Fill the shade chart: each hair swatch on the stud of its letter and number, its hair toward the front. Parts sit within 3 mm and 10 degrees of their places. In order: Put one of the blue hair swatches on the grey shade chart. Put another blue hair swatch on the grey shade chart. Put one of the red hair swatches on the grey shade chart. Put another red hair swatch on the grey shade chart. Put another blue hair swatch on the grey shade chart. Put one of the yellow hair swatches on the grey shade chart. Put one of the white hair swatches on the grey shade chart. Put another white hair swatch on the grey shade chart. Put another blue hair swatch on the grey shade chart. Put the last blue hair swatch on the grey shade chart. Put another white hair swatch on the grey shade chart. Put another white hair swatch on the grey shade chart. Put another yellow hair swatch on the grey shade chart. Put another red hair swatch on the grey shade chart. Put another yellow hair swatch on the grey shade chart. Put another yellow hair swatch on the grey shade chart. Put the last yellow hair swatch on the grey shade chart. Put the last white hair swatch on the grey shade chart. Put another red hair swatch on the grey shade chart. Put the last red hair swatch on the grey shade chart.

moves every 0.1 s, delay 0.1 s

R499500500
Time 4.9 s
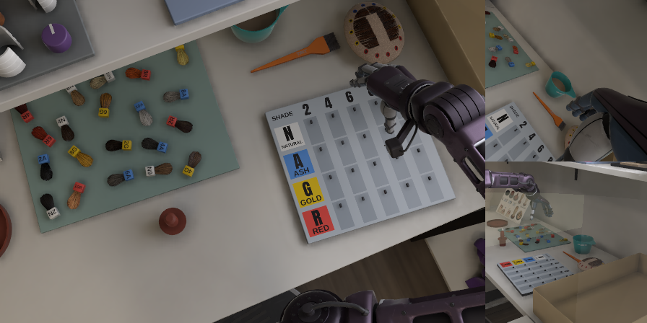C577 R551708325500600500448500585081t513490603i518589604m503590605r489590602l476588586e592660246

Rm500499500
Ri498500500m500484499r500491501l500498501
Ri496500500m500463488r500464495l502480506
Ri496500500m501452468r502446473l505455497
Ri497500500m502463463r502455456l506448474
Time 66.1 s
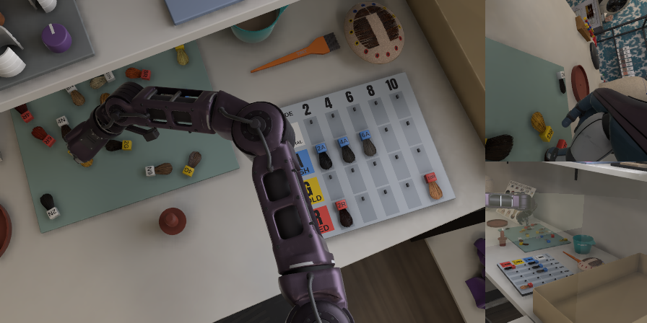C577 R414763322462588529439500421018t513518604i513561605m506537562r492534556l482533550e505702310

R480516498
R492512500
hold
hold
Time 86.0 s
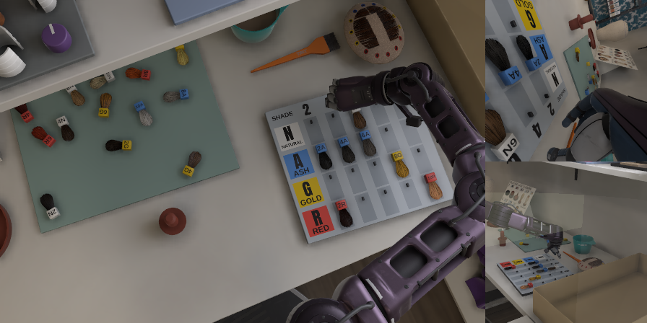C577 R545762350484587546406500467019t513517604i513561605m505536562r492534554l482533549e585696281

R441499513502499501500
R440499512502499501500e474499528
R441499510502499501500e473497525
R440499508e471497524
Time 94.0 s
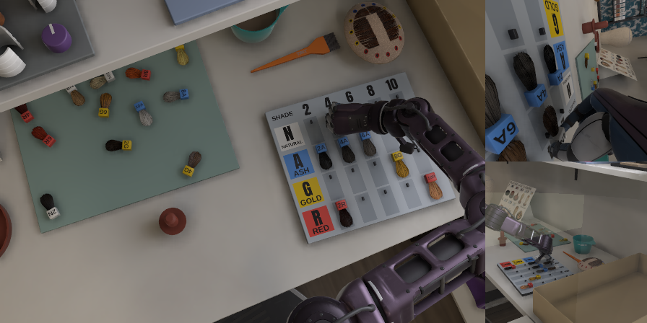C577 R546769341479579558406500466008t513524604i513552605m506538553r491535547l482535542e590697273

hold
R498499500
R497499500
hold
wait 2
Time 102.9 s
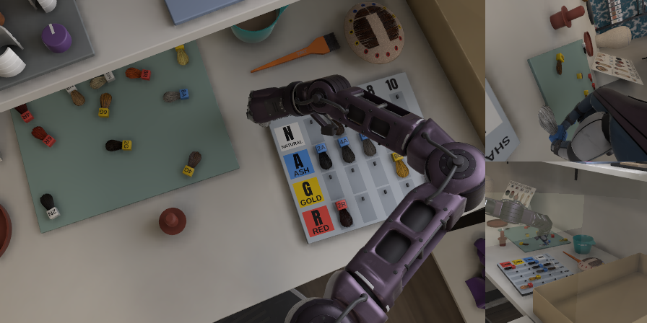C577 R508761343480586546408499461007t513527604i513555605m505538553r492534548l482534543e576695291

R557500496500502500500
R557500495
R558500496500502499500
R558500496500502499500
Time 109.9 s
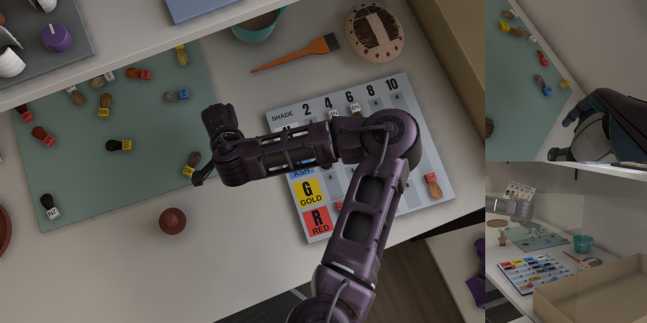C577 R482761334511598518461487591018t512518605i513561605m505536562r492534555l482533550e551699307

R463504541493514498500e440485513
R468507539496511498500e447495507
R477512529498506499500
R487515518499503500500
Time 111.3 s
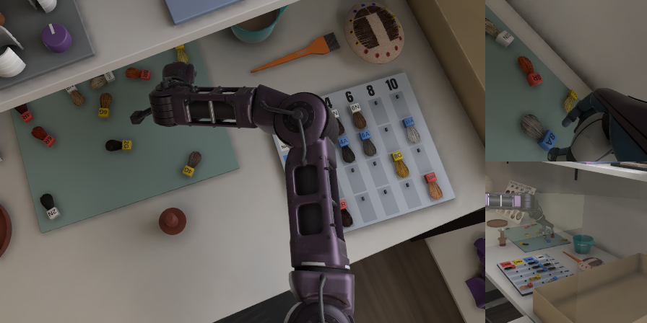C577 R464768355516599503483500599018t512518605i513561605m505536562r492534555l482533550e521699313

R500499499
hold
hold
R499504498
R499509498500500499500
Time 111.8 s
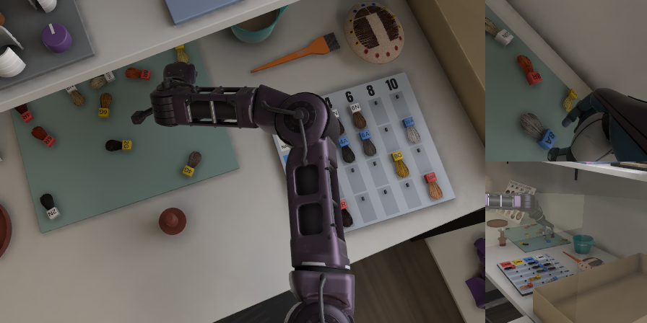C577 R464768355516599503483500599018t512518605i513561605m505536562r492534555l482533550e522699313

R499512498
R499512498t501506500i500495500
R500509498
R500505499t500505500i500495500
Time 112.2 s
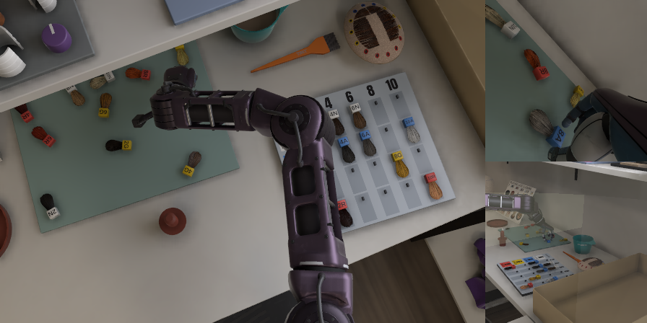C577 R464773355517598503483500599015t513520605i513559605m505536562r492534555l482533550e520701312

R500502499t500505500i500495500
Rt500504500i500495500
Rt500505500i500495500
Rt500502499i500497499
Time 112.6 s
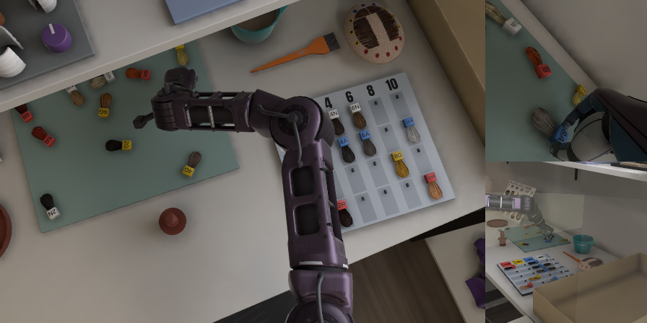C577 R464774355517598503483500599008t513525605i513555606m505536562r492534555l482533550e520702312

Rt500507498i501493498m500500499r500500499l501500499
Rt501511496i502488496m500500497r500500497l501500498
Rt501512496
R500494499t501513496i502488496m500500497l501500498
R500483499m500500497r500500498l500500498
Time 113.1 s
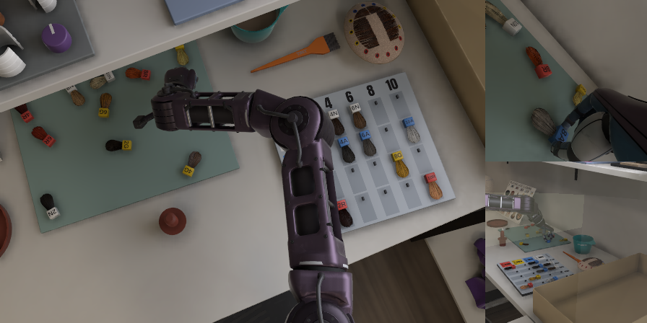C577 R464774355517598503483500599007t513526604i513554605m505537560r492534553l483533548e520702312

R505475498500499500500t501512497r500500498e512482501
R515473496500497500500m500500497r499500498l500500498
R529477494500492500500
R541483491500487500500m500500497r500500498l500501498
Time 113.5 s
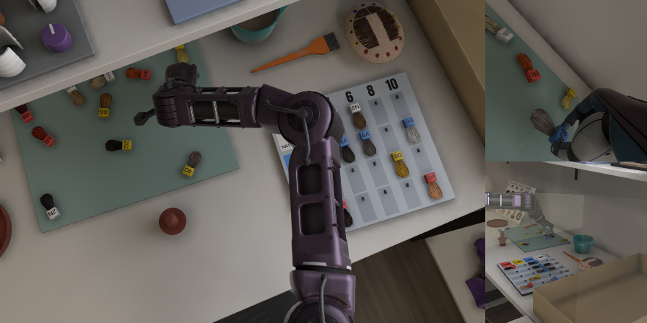C577 R466766354517598503481500598007t513526604i513553605m505537557r492534551l482533546e525697313

R546489490500483500500
R546494490500480500500
R543498490500479499500m500501498r500501498l500501499
R541499491500479500500
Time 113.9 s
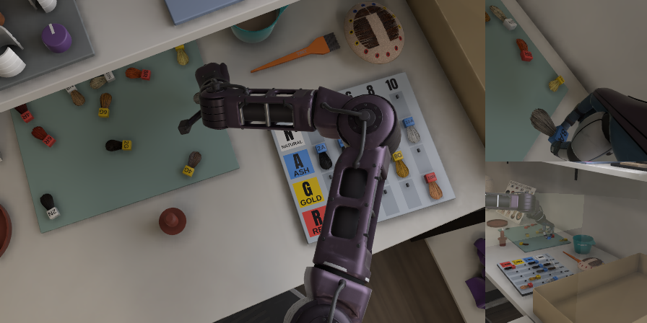C577 R484761351516598507460499592007t512526605i513553605m505537554r492534549l482534544e547693309

R541500491500479500500
R541500491500480500500
R542500491500480500500
R542499491499480500500r499501499l500501499
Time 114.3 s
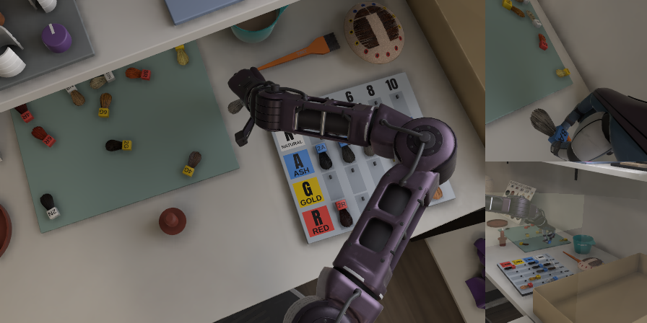C577 R500761348513598512435499576007t512526605i513553605m505538553r492535548l482535543e567693299

R542500491499479500500
R541500492500479500500
R541500492501479500500
R541500492500479499500
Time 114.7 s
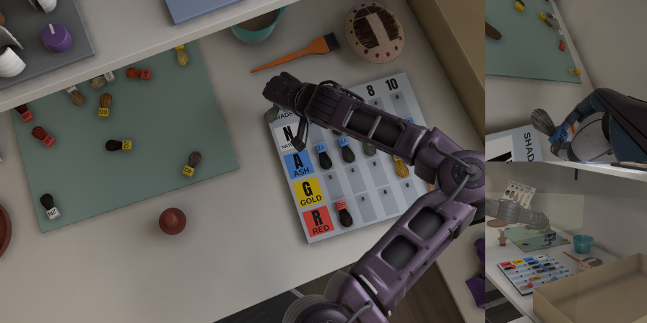C577 R518761345509599515416499555007t512526605i513553605m505538553r491536547l482536543e581694286

R541499492500479499500
R541500491500479500500
R541500491500479500500e509506483
R540499492500479500500e506507489
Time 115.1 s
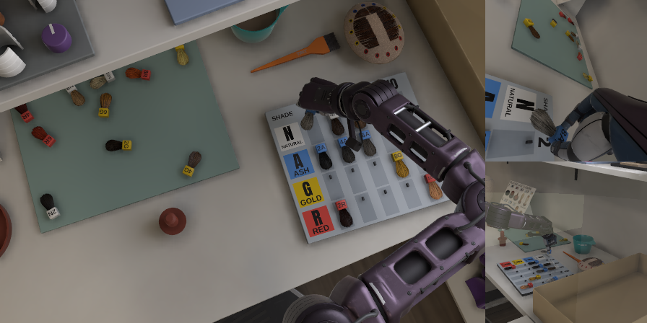C577 R535761342505598517404499529007t512526605i513553605m505538553r491536547l481536542e588696276

R540499492500478500500e504506492
R540500492500478500500
R541500492500479500500
R543501492500479499500
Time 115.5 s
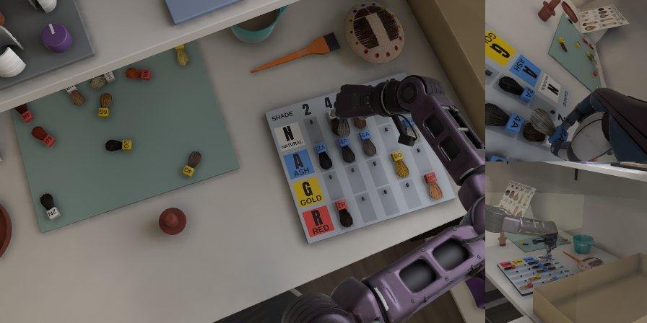C577 R551761338498598518400498500007t512526605i513553605m505538553r491536547l481536542e590699272

R543504491499481499500
R542509491499483499500
R533514494500488499500
R521519496
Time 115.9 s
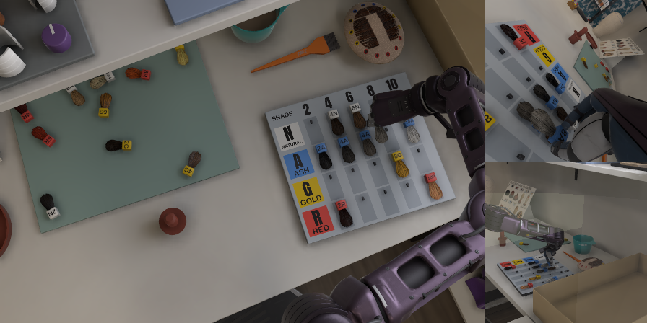C577 R569763335493598517403498474007t512526605i513553605m505538553r491536547l481536542e589698274

R509517498500497498500
R502509499t502513496r500501500
hold
R499500499
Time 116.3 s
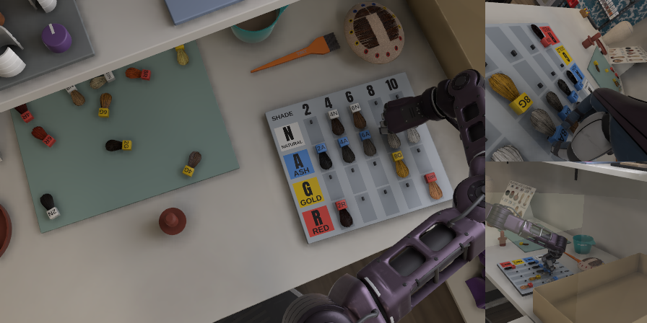C577 R574769334493598517405499468007t513526605i513553605m505538553r491536547l481536542e586697279

hold
hold
R498501499499502499500
R498502500498503499500
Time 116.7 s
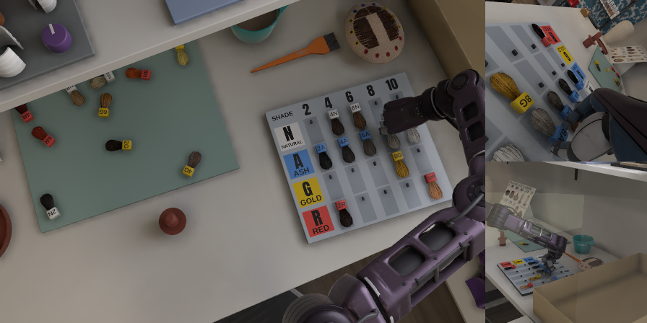C577 R574769334493598517405499468007t513526604i513553605m505538553r491536547l482536542e586697279

R498503500498502499500
R498502500
R499503499499501500500
R499503499
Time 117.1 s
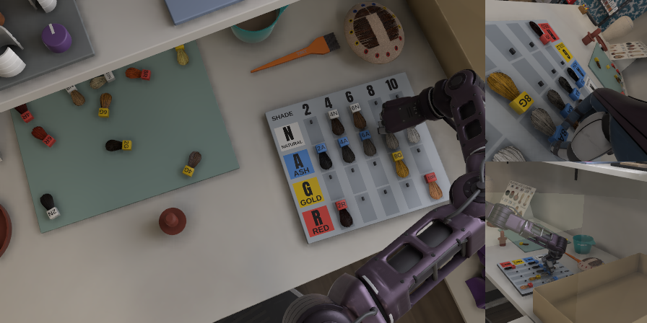C577 R574771334495599515404499471007t513526604i513553605m505538553r491536547l482536542e586697280

R499504499500500500500
R499504499
hold
hold
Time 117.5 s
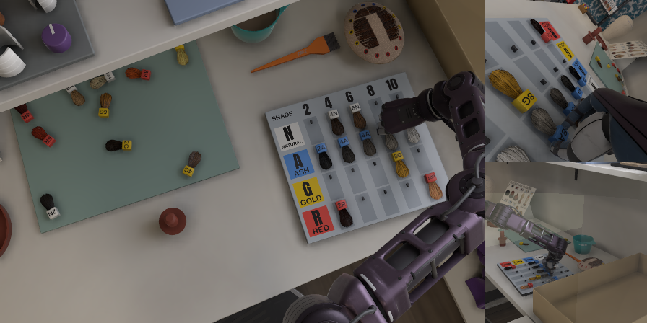C577 R574772334494599515404499471007t513526604i513553605m505538553r491536547l482536542e585697281

Rt501509498i501491498
R499500499t500503499i500497499
Rt500499500i500501500
Rt500497500i500503500
R499499499t500495500i500505500
R499497499t500492500i500507500m500499504r500498502l500499503
R499488499t500494500i500505500m500500505r500499502l501498504
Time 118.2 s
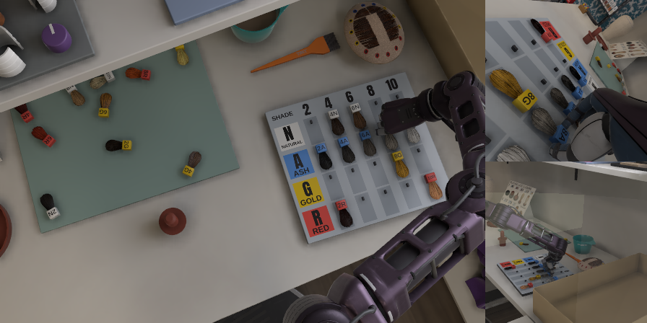C577 R574772334495599515404499471013t513522605i513557605m505538553r491536547l482536542e585697281

R497479499t500497500i500502500m500500505r500498506l501497504
R488473501m500500505r500499504l500499503
R478474504501500500500m500500504l500500503
R463480508503500501500m500499504r500500502
